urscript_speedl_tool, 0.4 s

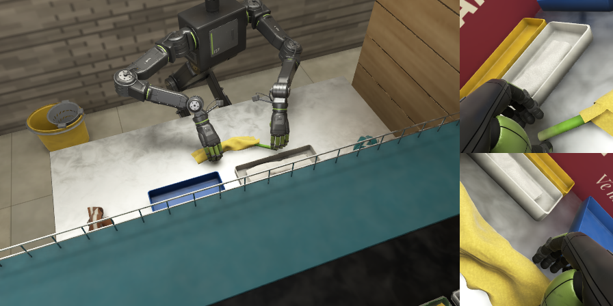R -95 1284 1076, 2 100 -3, 50 -3 -87, 62, tips 15 8 124, 21 85 125, 4 85 125, -13 86 121, -28 88 109. L 158 1258 1099, -3 100 -3, 4 3 100, 31, tips 15 -23 124, 21 -69 125, 4 -70 125, -12 -70 122, -28 -73 109. Base. Camera 2164, -2 77 64, 100 2 0

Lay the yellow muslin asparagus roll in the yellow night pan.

speedl(in_tool([0.000, 0.000, 0.003, 0.00, 0.00, 0.00]), a=5) # right
rq_move(91) # right
set_thumb([0.000, 0.000, 0.000]) # right
set_index([0.000, 0.000, 0.000]) # right
set_middle([0.000, 0.000, 0.000]) # right
set_ring([0.000, 0.000, 0.000]) # right
set_little([0.000, 0.000, 0.000]) # right
speedl(in_tool([0.001, 0.006, 0.024, 0.00, 0.00, 0.00]), a=5) # left
rq_move(171) # left
set_thumb([0.000, 0.000, 0.000]) # left
set_index([0.000, 0.000, 0.000]) # left
set_middle([0.000, 0.000, 0.000]) # left
set_ring([0.000, 0.000, 0.000]) # left
set_little([0.000, 0.000, 0.000]) # left
set_base([0.000, 0.000, 0.000])
